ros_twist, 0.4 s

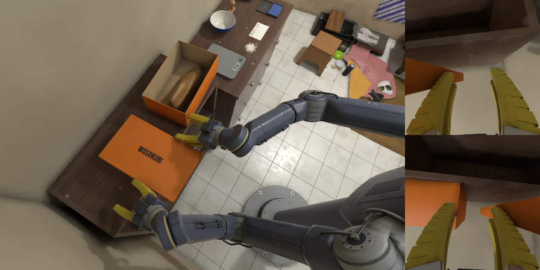R 621 342 1027, 76 38 -52, -44 90 1, 74. L 520 638 1029, 77 34 -54, -41 91 -1, 74. Camera 300 492 1812, 31 -22 -93, -57 -82 1

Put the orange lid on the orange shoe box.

right_twist: {linear: {x: 0.005, y: -0.016, z: 0.070}, angular: {x: 0.00, y: 0.00, z: 0.00}}
right_gripper: {position: 0.077}
left_twist: {linear: {x: 0.004, y: -0.017, z: 0.070}, angular: {x: 0.00, y: 0.00, z: 0.00}}
left_gripper: {position: 0.077}
